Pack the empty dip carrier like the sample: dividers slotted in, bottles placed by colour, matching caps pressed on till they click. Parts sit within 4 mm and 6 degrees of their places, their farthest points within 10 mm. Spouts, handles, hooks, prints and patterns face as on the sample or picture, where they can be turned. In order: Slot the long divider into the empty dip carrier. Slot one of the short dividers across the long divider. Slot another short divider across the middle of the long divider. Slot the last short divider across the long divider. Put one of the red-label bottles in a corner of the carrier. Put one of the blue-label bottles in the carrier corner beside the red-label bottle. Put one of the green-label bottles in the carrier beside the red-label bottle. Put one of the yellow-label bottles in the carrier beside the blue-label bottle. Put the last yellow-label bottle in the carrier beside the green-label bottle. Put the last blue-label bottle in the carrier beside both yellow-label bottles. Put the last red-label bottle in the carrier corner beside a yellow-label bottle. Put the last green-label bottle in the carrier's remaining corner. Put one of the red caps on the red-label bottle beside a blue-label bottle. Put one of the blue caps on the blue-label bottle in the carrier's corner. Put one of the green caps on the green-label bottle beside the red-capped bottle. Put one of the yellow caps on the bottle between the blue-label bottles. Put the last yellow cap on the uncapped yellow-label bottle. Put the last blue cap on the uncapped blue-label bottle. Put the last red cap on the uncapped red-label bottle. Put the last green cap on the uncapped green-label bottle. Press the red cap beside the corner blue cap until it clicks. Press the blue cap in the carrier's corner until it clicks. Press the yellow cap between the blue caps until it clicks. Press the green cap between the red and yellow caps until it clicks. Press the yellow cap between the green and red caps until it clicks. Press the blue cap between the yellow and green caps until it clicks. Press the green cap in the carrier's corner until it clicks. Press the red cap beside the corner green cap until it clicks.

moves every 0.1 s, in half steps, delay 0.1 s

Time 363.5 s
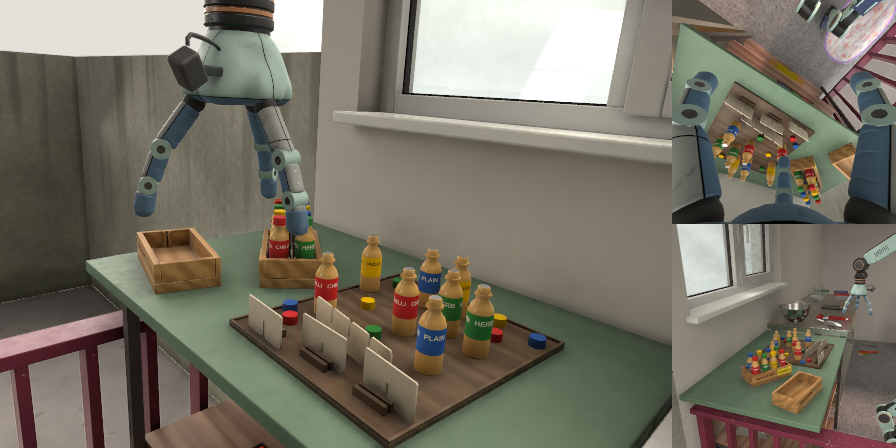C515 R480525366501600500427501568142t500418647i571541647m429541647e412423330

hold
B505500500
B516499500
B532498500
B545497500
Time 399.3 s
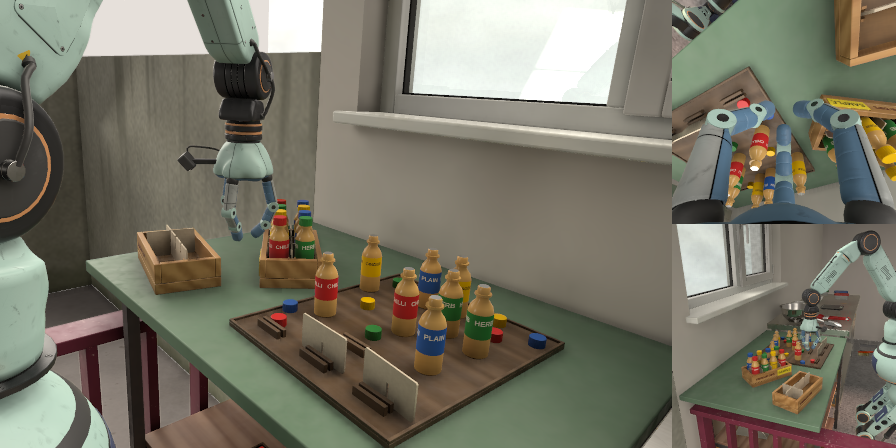C515 R467558454501600501532498595024t500480647i518510646m483510647e448437394

R572502419500532500500
R572502419500532500500
R572504419499532499500
R573506421499532499500
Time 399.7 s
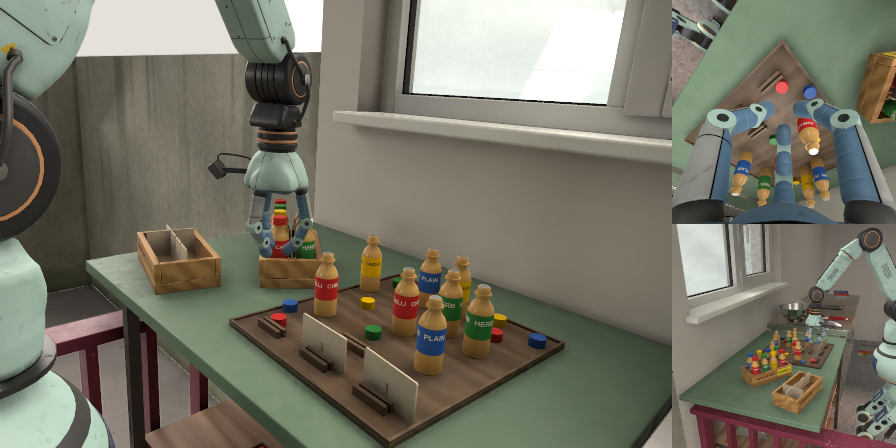C515 R483558437501600501553499585024t500480647i518510646m483510647e453434384

R573512421499530499500
R569522422499530499500
R560538433499526499500
R548552446500520500500
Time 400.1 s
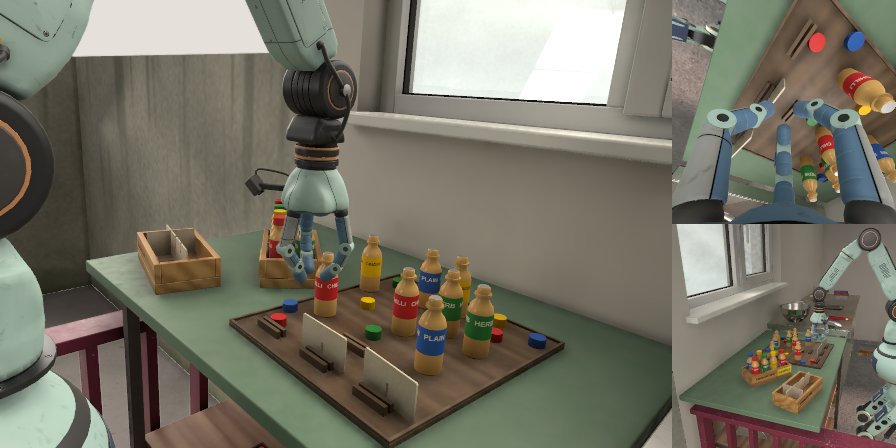C515 R498562419501600501571499570024t500480647i518510646m483510647e458433379

R529558467499514499500
R513550485
R503528497
hold
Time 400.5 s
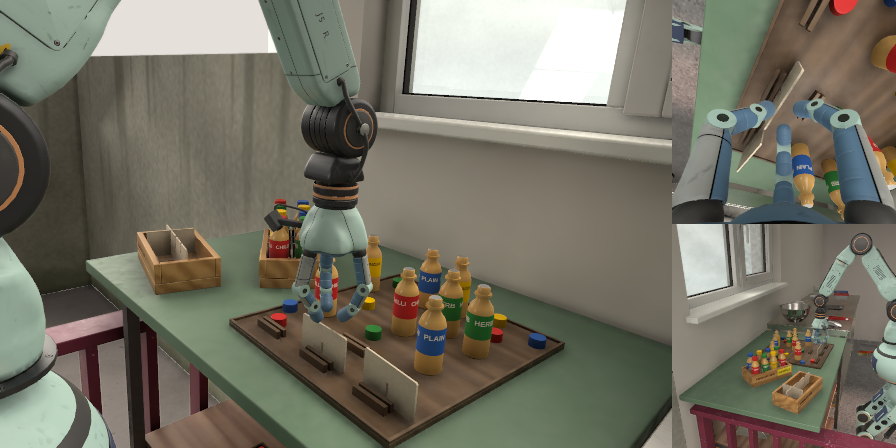C515 R503573413501600500577499564024t500480647i518510646m483510647e466438382

hold
R500500500
R500504500t500506500i496498500m505497500
R500516500
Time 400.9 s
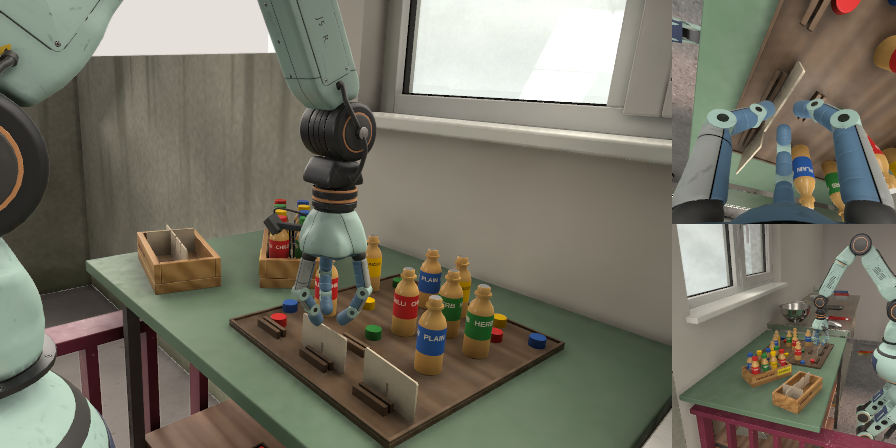C515 R503574413501600500577499564024t500480647i518510646m483510647e467438382

R499526499501500501500t500506499i496498500
R499524499t500506499i496498500m505497499
R500518500t500506500i496498500m505497500
Ri496498500m505497500
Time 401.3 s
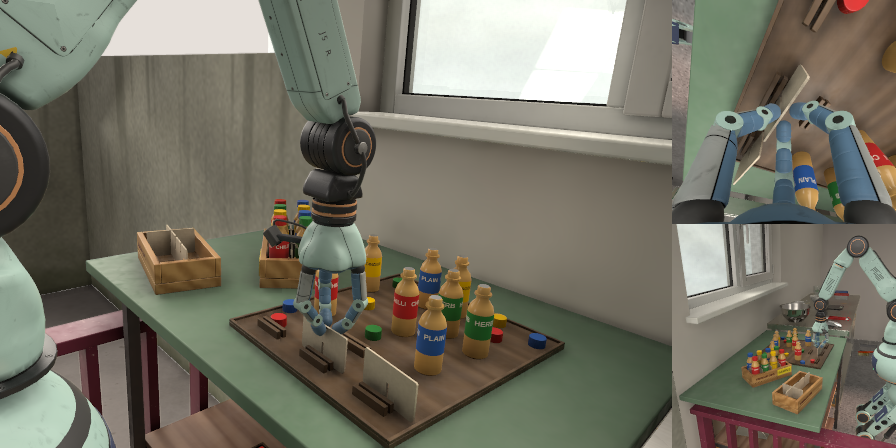C515 R503578413501600501577499564011t500488646i513508647m488506647e469440384

Rt500500501i496497500m505498500
R500502500t500499500i495497500m500500499
Rt500499499i495496499
Ri495496499
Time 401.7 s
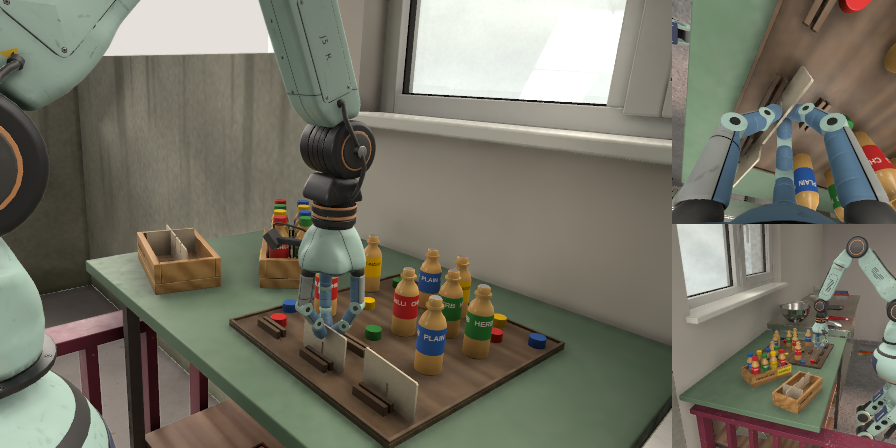C515 R503579413501600501577499564005t500489647i509506647m491506647e470441385

Rt500503499i498498499m502499500
Rt500511495i489493493m512493494
R500496500t500518490i480488485m521488486
R500480500t500522487i475485479m525485480
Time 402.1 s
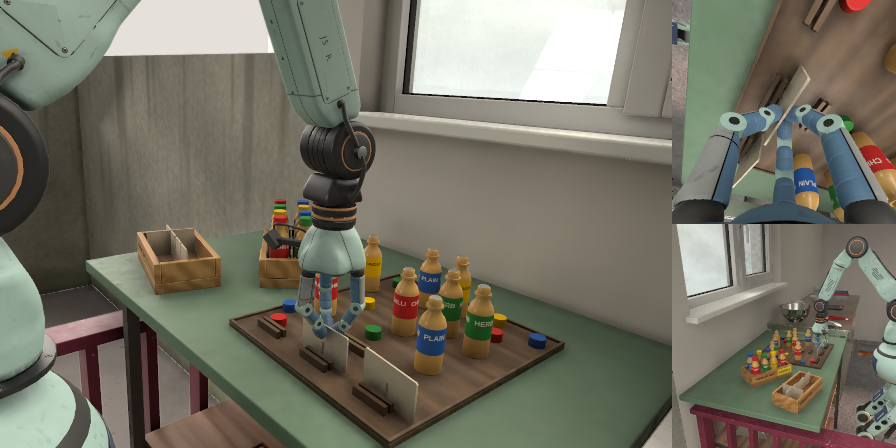C515 R503579413501600501577499564001t500490647i507504647m493505646e470441385

R497462503m523485481
R489444512500494500500m522486482
R479432524499488501500
R460434542499480501500
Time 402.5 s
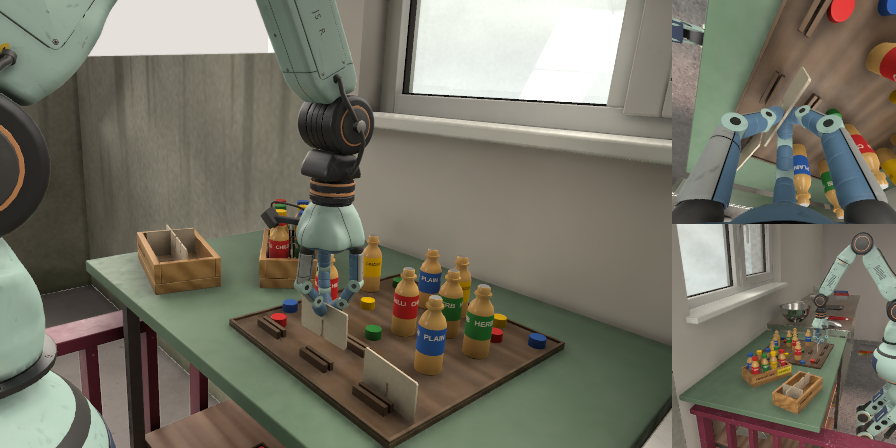C515 R502570415501600501575499566000t500491646i505504646m495505645e465437382

R441446560500472500500
R432462571500466500500
R428474575500464500500
R427482577500464500500
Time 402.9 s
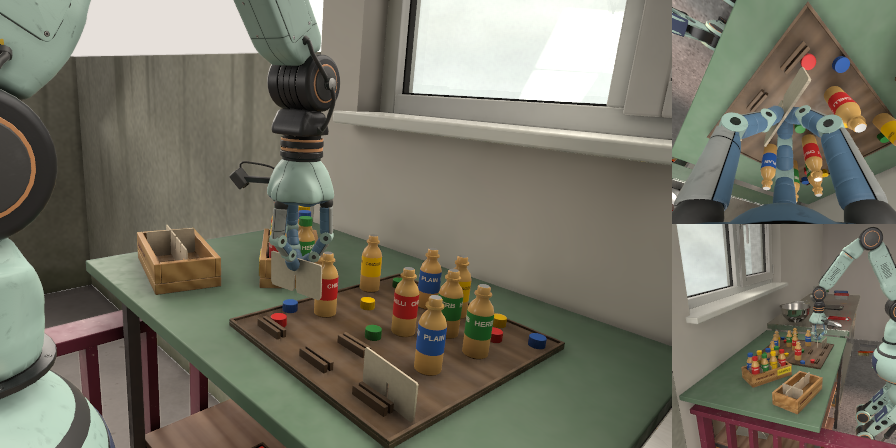C515 R489559428501600500559499581000t500491646i505504646m495505645e455432380

R425486578500462503500
R425488578500462503500
R428486578501464501500
R428486575501464501500
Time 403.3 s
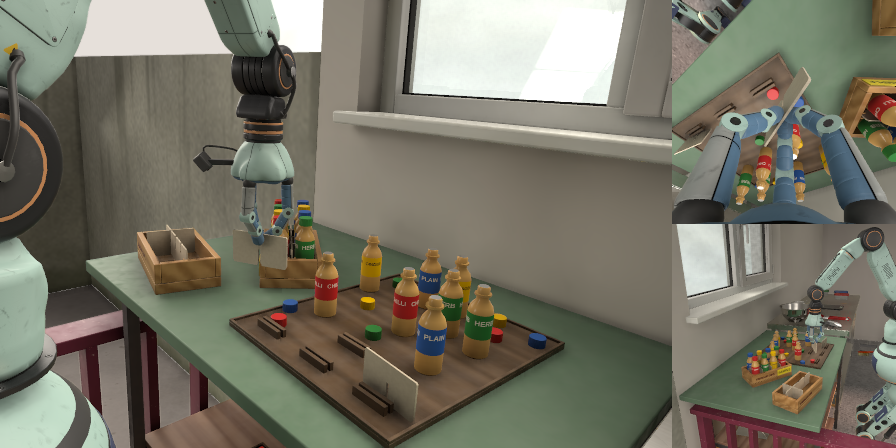C515 R473556445501600500534500594000t500491646i505504646m495505645e450433385

R427486577501464501500
R427486577501464501500
R427486577501464501500i477484481
R427486577500464500500
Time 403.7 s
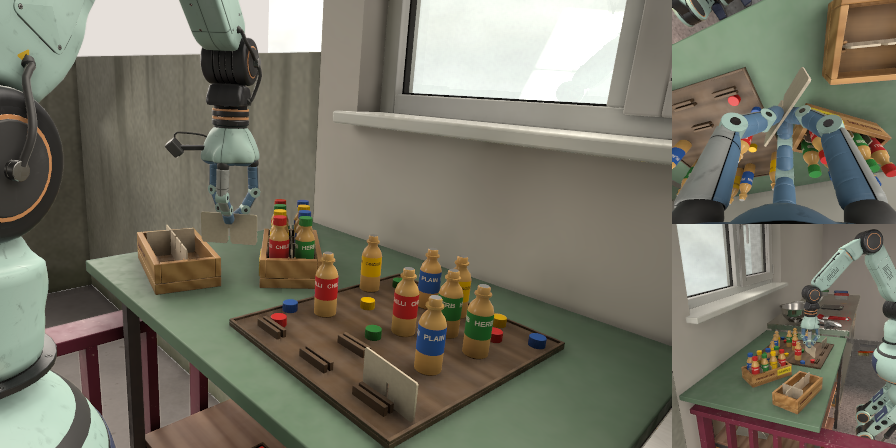C515 R457552462501600501507499600000t500491646i505504646m495505645e445436393

R427486577500462500500
R428486578501462501500
R428488578501464501500
R427494577501464501500
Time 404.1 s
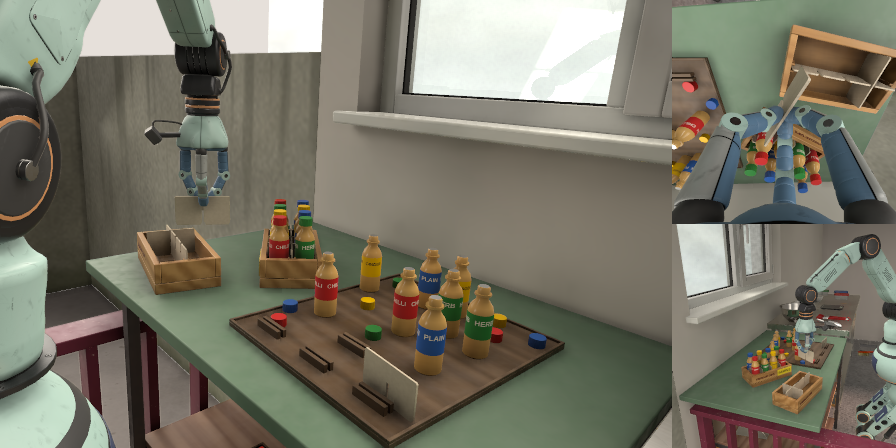C515 R439549481501600500476500597000t500491646i505504646m495505645e438444405

R429506574501464501500
R437524565500468500500
R449540551500476500500
R469548532501486501500
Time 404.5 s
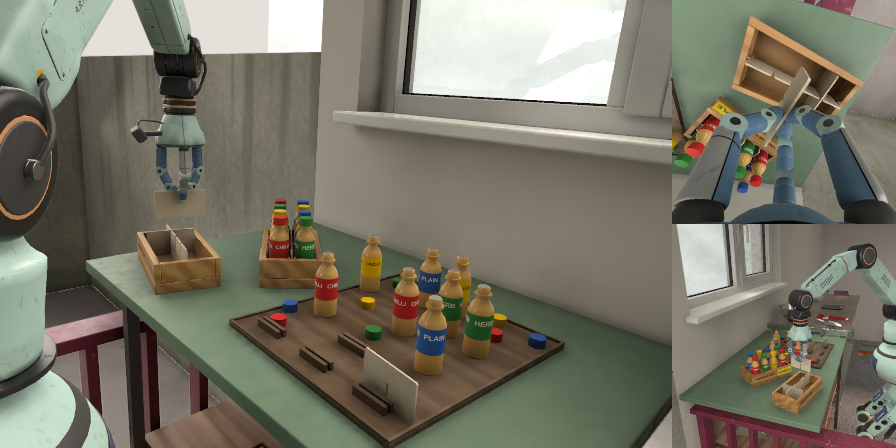C515 R427552494501600500456501590000t500491646i505504646m495505645e433451414

R488546513501494501500i478484481m521485483
R497530503501498501500
hold
hold
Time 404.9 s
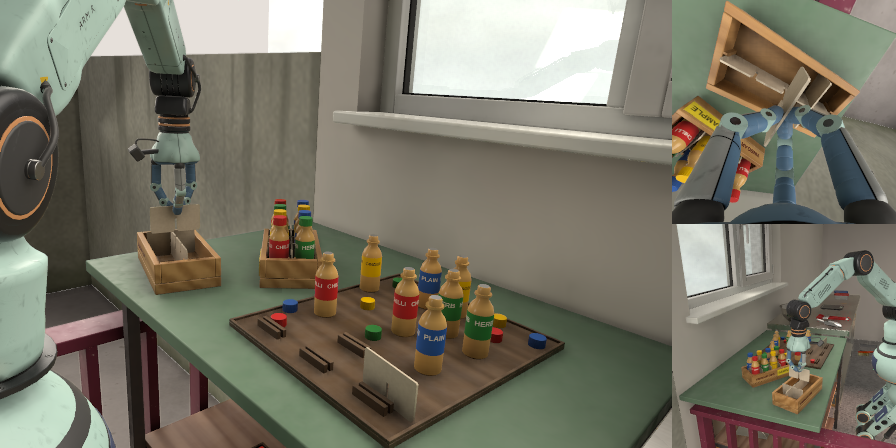C515 R424560497500600500452500588000t500491646i506504646m495504645e430458420

hold
R500506503499504499500
R499512504499506499500
R500518503
